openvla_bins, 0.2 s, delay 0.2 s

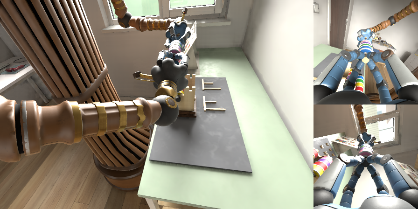R 65 -177 594, 17 -69 71, 76 -36 -54, 20, tips 0 -19 179, 19 0 179, 0 20 178, -20 0 179. L 93 -291 709, -16 68 -71, -54 -67 -52, 16, tips 0 17 178, 18 0 179, 0 -18 178, -17 0 179. Base. Camera 602, -11 -74 -66

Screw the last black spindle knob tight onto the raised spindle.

128 128 128 140 77 181 6 128 128 128 128 128 128 128 128 128 128 128 128 127 127 128 116 173 81 2 128 128 128 128 128 128 128 128 128 128 128 128 128 128 128
